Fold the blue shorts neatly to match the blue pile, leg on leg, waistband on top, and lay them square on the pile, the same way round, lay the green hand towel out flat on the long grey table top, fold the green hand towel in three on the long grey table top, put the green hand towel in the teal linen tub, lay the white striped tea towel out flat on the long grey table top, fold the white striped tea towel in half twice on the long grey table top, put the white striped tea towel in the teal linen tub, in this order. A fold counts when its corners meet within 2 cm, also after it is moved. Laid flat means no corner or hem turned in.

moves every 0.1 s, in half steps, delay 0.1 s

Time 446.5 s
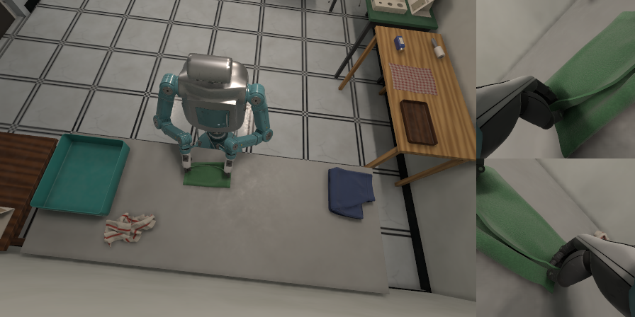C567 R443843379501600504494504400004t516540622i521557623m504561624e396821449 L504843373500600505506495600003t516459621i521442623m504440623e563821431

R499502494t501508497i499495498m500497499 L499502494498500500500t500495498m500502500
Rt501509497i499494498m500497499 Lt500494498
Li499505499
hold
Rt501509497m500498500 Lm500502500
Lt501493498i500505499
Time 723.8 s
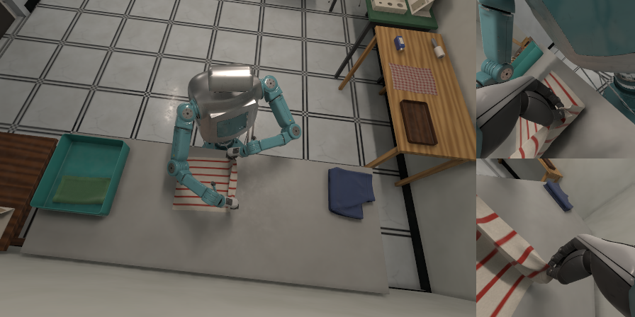C567 R509817311499600494600501490000t517542623i522555625m505553624e436792358 L512817386500600500599500490000t516459624i522445625m505447624e597785414

hold
hold
hold
hold
hold
hold
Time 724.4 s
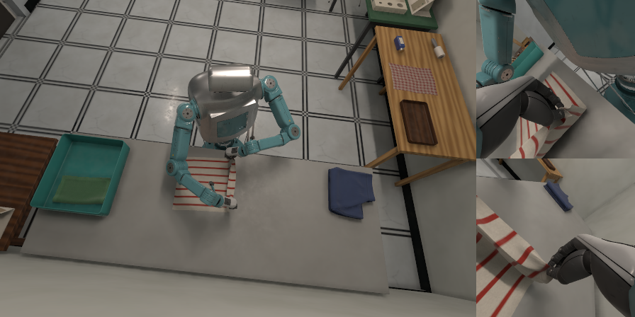C567 R507816312499600495600501490000t517542623i522555625m505553624e435792358 L510816386500600500599500490000t516459624i522445625m505447624e595785413

hold
hold
B497495500
B492485500
B486472500
B480461500
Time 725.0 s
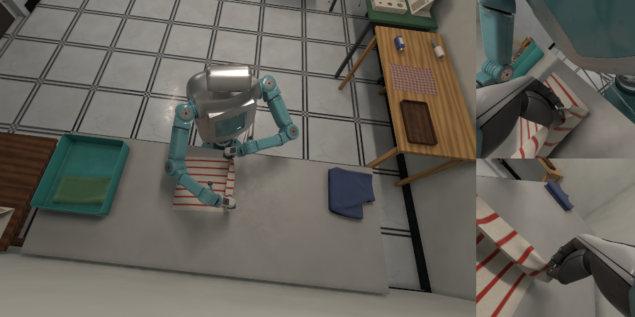C567 R503816312498600495600501490000t517542623i522555625m505553624e432792359 L506816387500600500599500490000t516459624i522445625m505447624e592785414

L496498500 B475453500
B472448500
B471446499
B471446499
B473448500
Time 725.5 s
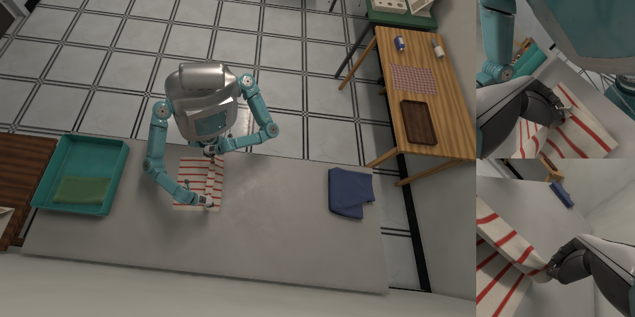C567 R476816314499600495599501490000t517542623i522555625m505553624e403792360 L479816389500600500599500490000t516459624i522445625m505447624e564785415

B475453500
B479461500
B485471500
B491482500
hold
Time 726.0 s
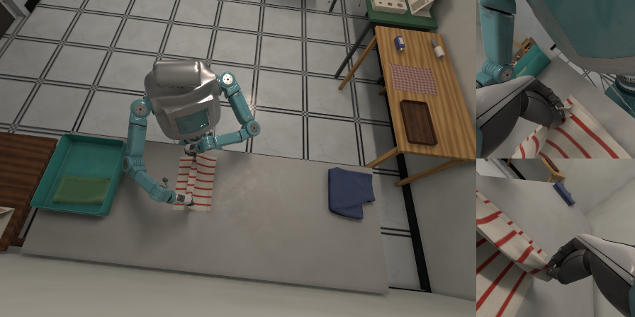C567 R447816315499600495599500490000t517542623i522555625m505553624e377792362 L451816390500600500599500490000t516459624i522445625m505447624e537785417

hold
B500500500
hold
hold
hold
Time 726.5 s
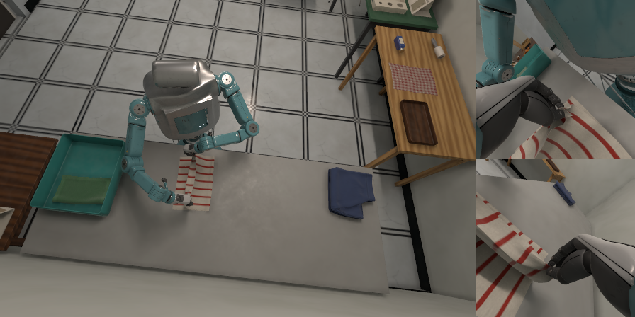C567 R447816315499600495599501490000t517542623i522555625m505553624e375792362 L450816390500600500599500490000t516459624i522445625m505447624e535785417

hold
hold
R504494500 L504496500
R510488501 L510490501
R516482501 L516484499
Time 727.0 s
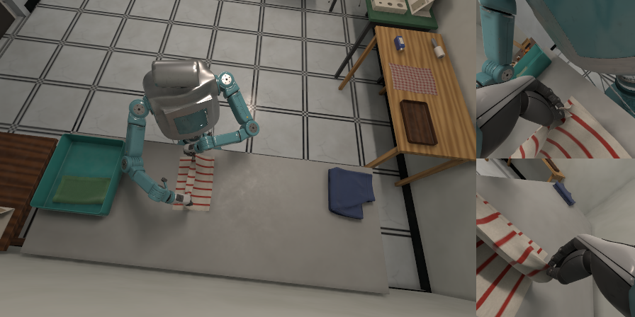C567 R447815315499600495599501490000t517542623i522555625m505553624e375792362 L450816390500600500599500490000t516459624i522445625m505447624e535785417

R520478501498500500500 L520482499
R524474500 L522480500
R526472500 L526478502
R528472500 L528478500
R530472502498500498500 L528478500
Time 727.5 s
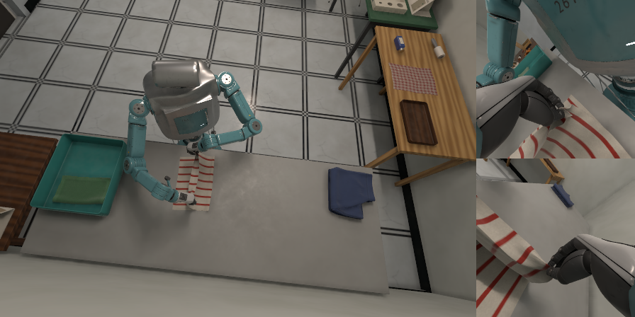C567 R452809316499600494599501490000t517542623i522555625m505553624e379789360 L456811390500600500599500490000t516459624i522445625m505447624e539782418

R530472502 L528478500
R530472502498500500500 L528480500
R530474500 L530480500
R530474500 L530480500
R528474500498500500500 L530480500
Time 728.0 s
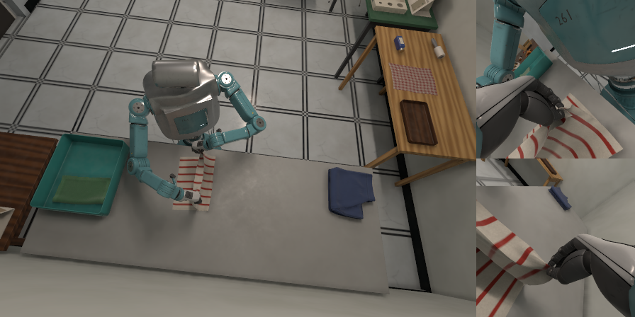C567 R461802316499600493599500490000t517542623i522555625m505553624e386785357 L464805390500600500599500490000t516459624i522445625m505447624e544779421

R530474502 L530480500
R530474502 L530482500
R532474502498500500500 L532482500
R532480500 L534486500
R536486501498500500500 L536490501
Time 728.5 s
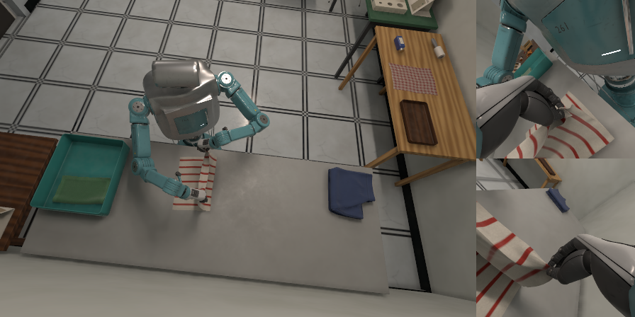C567 R469795316499600492599500490000t517542623i522555625m505553624e393781355 L472800390500600500599500490000t516459624i522445625m505447624e549777424

R538496501 L536498501
R538504501498500500500 L534506498
R532514500 L530512498
R528516500498500500500 L526516500
R522516500 L520516501
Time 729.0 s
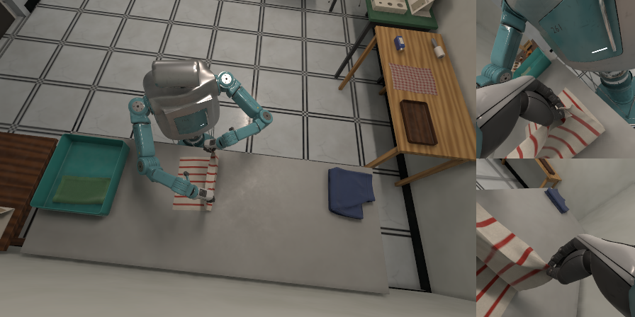C567 R478795316499600491599500490000t517542623i522555625m505553624e401778355 L481801390500600500599500490000t516459624i522445625m505447624e553776429

R516512499498500500500 L514512501
R508508501
L502502500
hold
L500500500
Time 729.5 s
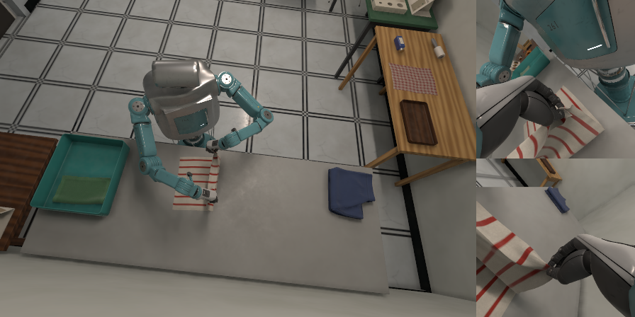C567 R481798316499599490599500490000t517542623i522555625m505553624e404779356 L483803390500600500599500490000t516459624i522445625m505447624e555777432

hold
hold
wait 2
R492502499 L494502500
R484506501 L488504501
R474508500502500500500 L480506501
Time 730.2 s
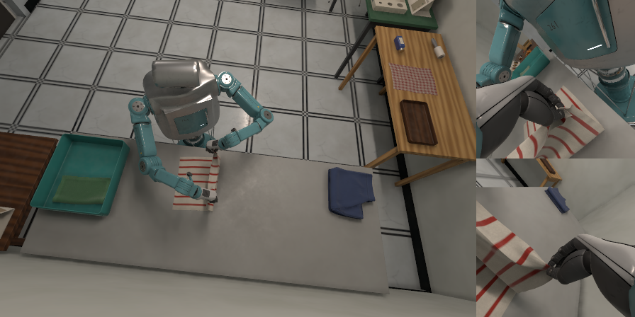C567 R481798316499599490599500490000t517542623i522555625m505553624e403779356 L483803390500600500599500490000t516459624i522445625m505447624e555777431

R468510500 L476506500
R464514499502500500500 L472508500498498498500
R462518501504500500500 L470510500
R460518501 L468512500500500498500
R460520499 L468514502500500496500
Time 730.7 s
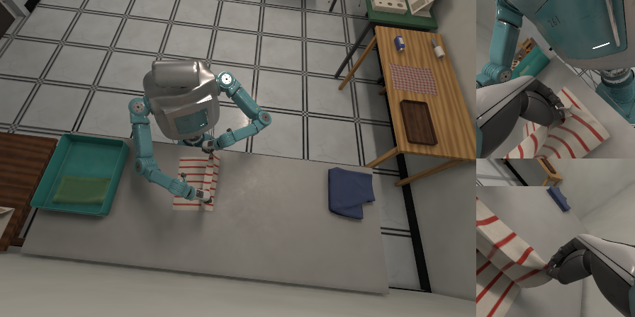C567 R472801316499600492599500490000t517542623i522555625m505553624e396783356 L477805390501600499600499491000t516459624i522445625m505447624e552779428

R462520499502500498500 L470516502
R464522499 L470516502498500496500
R462524499502500498500 L470516500498500496500
R462524499502498496500 L470518500500500494500
R464526501500498494500 L472520500500500494500
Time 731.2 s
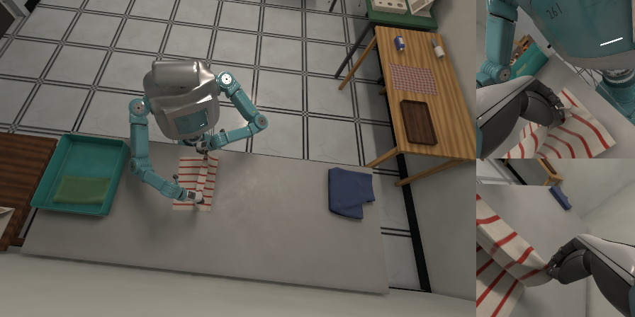C567 R462807316500600493599499490000t517542623i522555625m505553624e387788358 L469809391505600499599495491000t516459624i522445625m505447624e546780424

R464528501500500494500 L472522500499500492500
R466528502500500494500 L472522500499500492500
R466528500501500492500 L472524500499500492500
R466530500501500492500 L472524500499500492500
R468530500501500492500 L472526502499500492500
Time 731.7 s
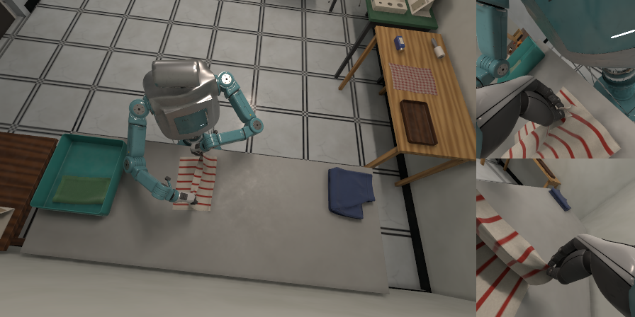C567 R453814317506600493599493491000t517542623i522555625m505553624e376793363 L461815391512599499599488491000t516459624i522445625m505447624e540782419

R468532500500500494500 L472528500499500492500e475500482
R470532500500500494500 L472530500499500492500
R470534500500500494500 L472530500499500492500
R472534500500500494500 L472530502499500492500
R472534500500500494500 L472532500499500490500
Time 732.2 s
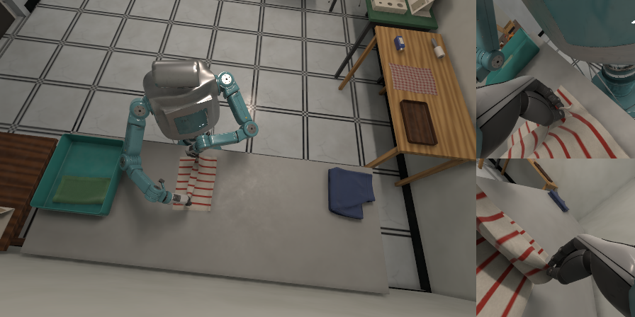C567 R445822317513599494599487491000t517542623i522555625m505553624e368798368 L454822391520598498598480491000t516459624i522445625m505447624e532783414

R474534500501500492500 L474534500499500490500
R476534498501500492500 L476532500499500490500
R478530498500500494500 L478530500499500492500
R484524501500500496500 L482524501500500494500
R488518501 L488518501500500496500
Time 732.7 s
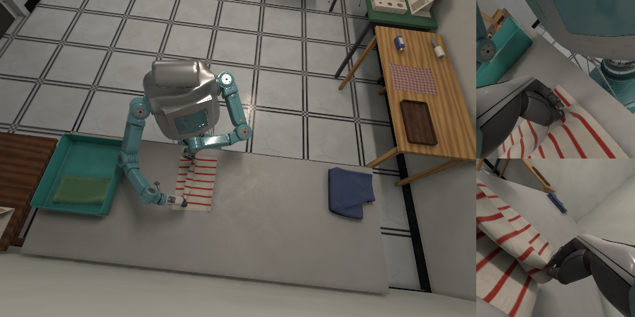C567 R439831317519598494598481490000t517542623i522555625m505553624e363801373 L448831391528596497595472491000t516459624i522446625m505447624e524785411

R494510500500500498500
L498504500
hold
L500500500500500498500
hold
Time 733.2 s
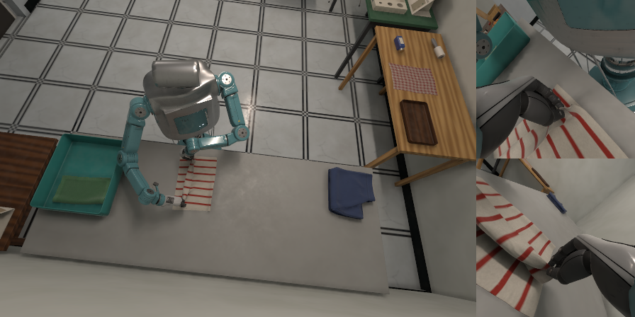C567 R437833316520598494597479490000t517542623i522555625m505553624e362802375 L446833391530595497595470491000t516459624i522446625m505447624e521786411

hold
R496504502500500498500 L498502502
R492506501500500496500 L494506502500500496500
R488510501498500494500 L488508501498500494500
R484510499499500492500 L486510499499500492500
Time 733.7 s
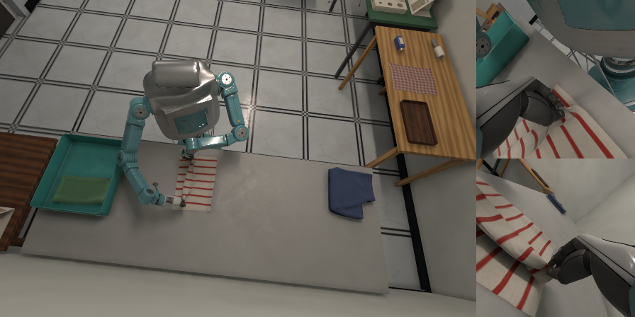C567 R437834317521598495597478490000t517542623i522555625m505553624e361803376 L446834391531595497595469491000t516459624i522446625m505447624e520786410

R482512501499498490500 L486512501499500492500
R482516501499498490500 L486512501499500490500
R480516501499500490500 L484512503499500490500
R480516501499500488500 L484512501499500490500
R480516503499500488500 L482514501499500490500
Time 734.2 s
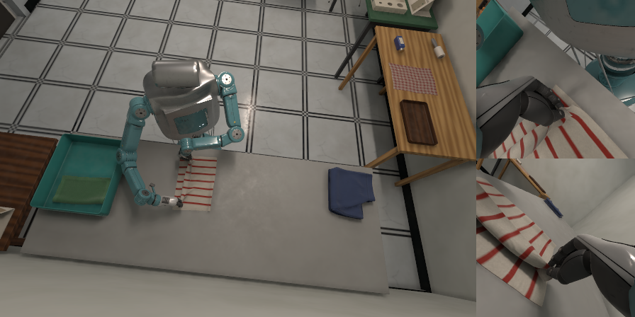C567 R432837317530595493595469491000t517542623i522555625m505553624e359805379 L442837391540592496591460491000t516459624i522446625m505447624e513785408

R480514503499500490500 L482514501499500490500
R482514501499500490500 L486512501499500490500
R484512501499500490500 L488510501499500492500e474510502
R488512501500500494500 L490510501500500494500e475516506
R490508501500500496500 L492508501500500496500e481516507
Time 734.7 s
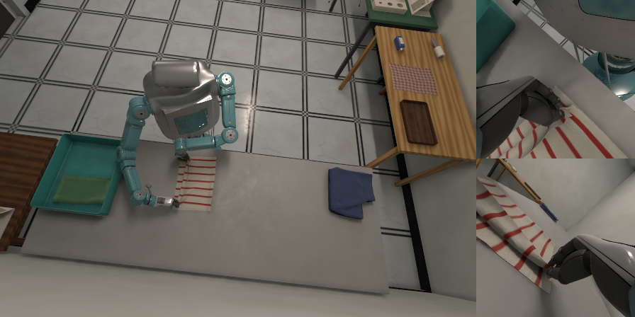C567 R428841317540591492591460492000t517542623i522555625m505553624e357807384 L439840391548588495587452492000t516459624i522446625m505447624e505786407

L494504500
R500502500
hold
hold
hold
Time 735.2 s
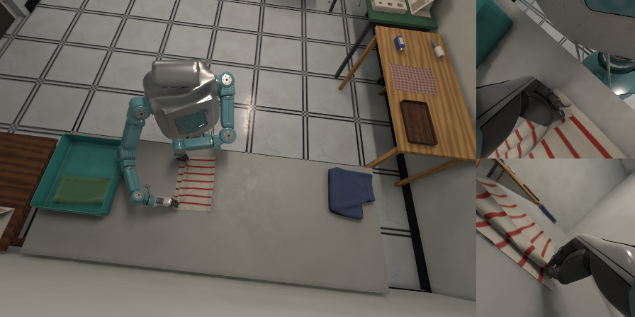C567 R426842317541591492590458492000t517542623i522555625m505553624e357807384 L437841392549587495587451492000t516459624i522446625m505447624e503788408

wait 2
L500498500
L500496502
R498498498
R498498496 L500496504500502498500
L500494504
R500500498500500498500 L498494504
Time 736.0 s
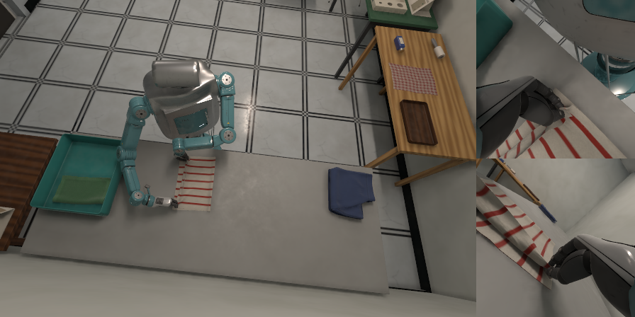C567 R426842317541591492590458492000t517542623i522555625m505553624e357807384 L437840392550587495586450491000t516459624i522446625m505447624e503788408

R500498498 L498494504
R498498496 L498494504
L498496504
hold
R500500498 L500498502
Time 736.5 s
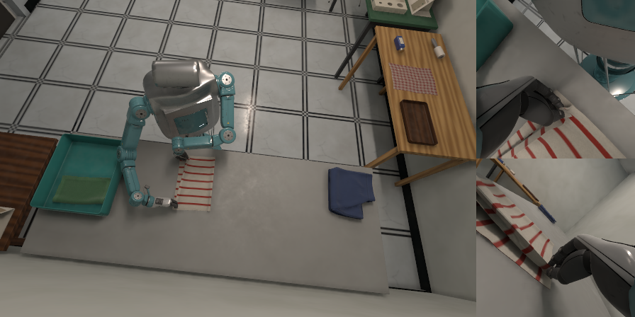C567 R426841316542590493590457492000t517542623i522555625m505553624e357807384 L437839393550587495586450491000t515459624i522446625m505447624e502787407

hold
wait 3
L502500500t501486494i498510496m500503498
L504498500502500500500t501494497i498504498m500500499
L506498498t500503500i499497500m500495501
L506498498t500505501i500496500
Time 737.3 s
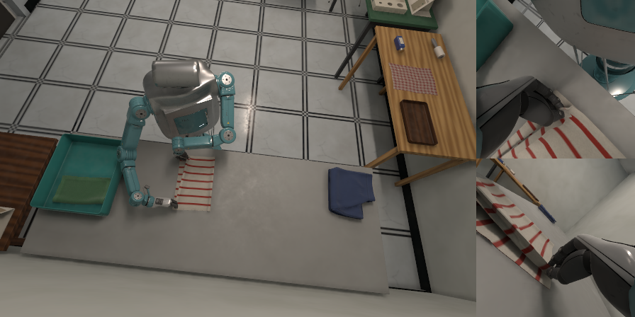C567 R426841316542590492590457492000t517542623i522555625m505553624e357807384 L437838393550587495586450491000t515460623i521446625m504446624e503787407

L506496498t501509501i500492501m500492501
L506496498500500502500t500506501i500495500m500496500
L506498498t500507500i500494500m500494500
L504498498t500503500i500498500m500498500
L504496498t500505500i500495500m500495500
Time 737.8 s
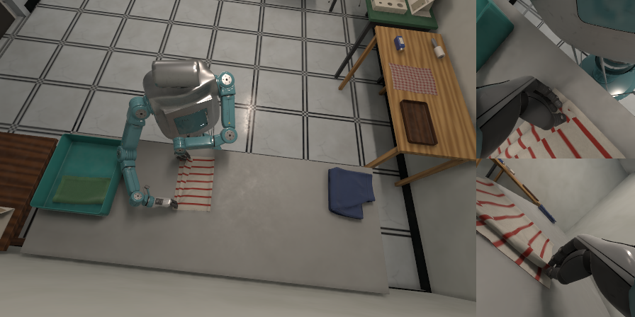C567 R426841316542590492590457492000t517542623i522555625m505553624e357807384 L439838393549587495587451490015t515468624i521438625m504438625e505787407

L504496498t500503500i500498500m500497500
L506498498500498502500t500506500i500495500m500495500
L506498498t500503500i500498500m500498500
L506498498t500505500i500495500m500495500
L504496498t500502500i500497500m500497500
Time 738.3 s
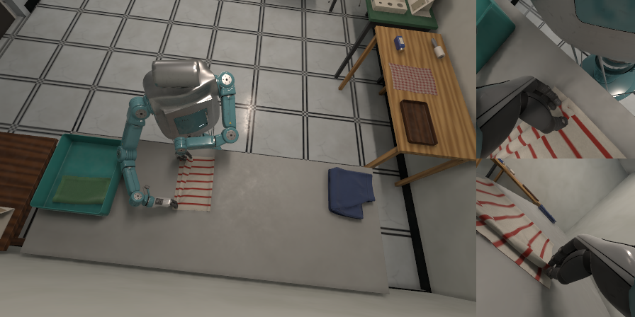C567 R426841316542590492590457492000t517542623i522555625m505553624e357807384 L440837392548588496587452491027t515475624i521432625m504432625e506787407

L504496498t500506500i500494500m500494500
L506498498t500503500i500498500m500498500
L506498498500500502500t500506500i500495500m500495500
L504498498t500503500i500498500m500498500
L504496498t501506500i500494500m500494500
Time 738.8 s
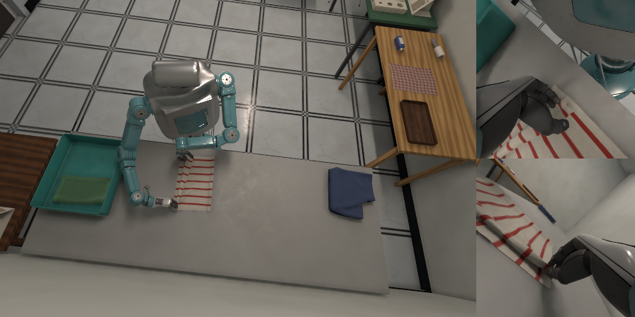C567 R426841316542590492590457492000t517542623i522555625m505553624e357807384 L441836392548588496587452491037t515479624i521427625m504427625e508786408

L506496496t501502500i500498500m500498500
L506498496t500506500i500494500m500494500
L506498498
L502498500500500502500
Lm500499500
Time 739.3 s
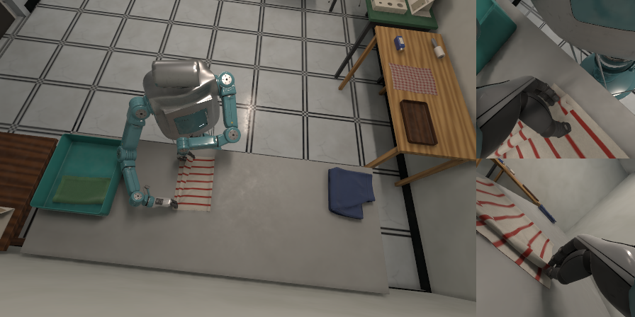C567 R426841316542590492590457492000t517542623i522555625m505553624e357807384 L443836391547588496587452491051t515486624i521420625m504420625e509786408

L500500500
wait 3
L502500498t500499500i500501500m500501500
L504500498502500502500t500497500i500503500m500503500
L506500496502500506500t501496500i500502500m500501500
L508500497499500508500t501491500i500505500m500502500
